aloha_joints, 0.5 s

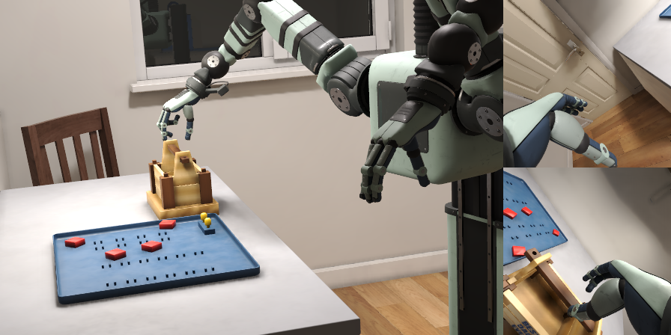R joints 154 41 -86 86 -66 -12 -33, 301 -656 187, 11 -4 -99, 97 -19 12, 38, tips 10 11 106, 17 70 107, 4 53 99, -8 34 56. L joints 155 -13 -59 120 -56 -12 -14, 437 351 266, 0 0 -100, -100 0 0, 81, tips 13 10 103, 18 -89 104, 3 -89 105, -11 -90 102. Torso joints 683. Base. Camera 1144 1218 554, -48 -85 -22, -86 50 -7
[2.712, -0.226, -1.027, 2.102, -0.975, -0.217, -0.236, 1.00, 0.013, 0.010, 0.103, 0.018, -0.089, 0.104, 0.003, -0.089, 0.105, -0.011, -0.090, 0.102, 2.696, 0.712, -1.500, 1.500, -1.154, -0.207, -0.572, 0.47, 0.010, 0.011, 0.106, 0.017, 0.070, 0.107, 0.004, 0.053, 0.099, -0.008, 0.034, 0.056, 0.683, 0.000, 0.000, 0.000]

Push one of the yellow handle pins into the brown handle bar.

[2.711, -0.226, -1.027, 2.102, -0.975, -0.217, -0.236, 1.00, 0.013, 0.010, 0.103, 0.018, -0.089, 0.104, 0.003, -0.089, 0.105, -0.011, -0.090, 0.102, 2.696, 0.711, -1.500, 1.500, -1.154, -0.207, -0.572, 0.76, 0.013, -0.011, 0.103, 0.013, 0.089, 0.104, 0.006, 0.037, 0.063, -0.008, 0.034, 0.056, 0.683, 0.000, 0.000, 0.000]
